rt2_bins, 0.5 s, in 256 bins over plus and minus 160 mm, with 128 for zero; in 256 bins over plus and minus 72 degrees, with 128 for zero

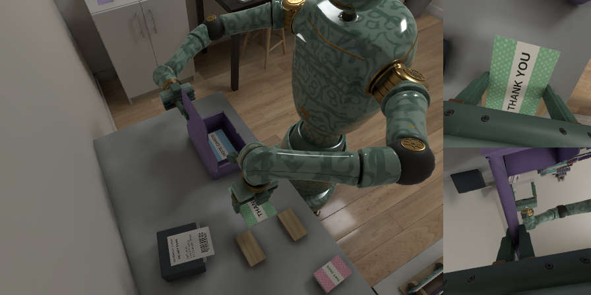R 624 -58 160, -1 100 0, -100 -1 -1, 8. L 583 272 98, 0 -1 -100, -100 2 0, 88. Base. Camera 780 513 799, -24 -52 -82, -89 46 -3

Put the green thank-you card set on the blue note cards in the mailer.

0 128 128 128 128 128 128 255 102 36 140 128 128 130 60 128 128 128
